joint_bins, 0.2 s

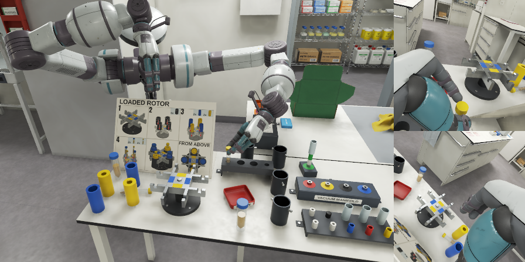R joints 155 31 -77 116 -93 101 -96, 601 23 373, 0 0 -100, 100 0 0, 119, tips 21 -14 152, 30 130 154, 6 130 155. L joints -21 107 47 105 149 -31 -7, 731 288 117, -12 -71 -69, -96 25 -9, 13, tips 22 -35 153, 23 -83 155, 9 -55 82. Torso joints 279. Base. Camera 1573 18 698, -86 14 -50, 18 98 -3

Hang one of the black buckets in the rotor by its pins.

128 128 128 128 128 128 128 255 128 128 128 128 128 128 128 128 128 133 128 127 128 126 125 133 31 127 131 128 128 127 127 128 130 130 128 128 128 128
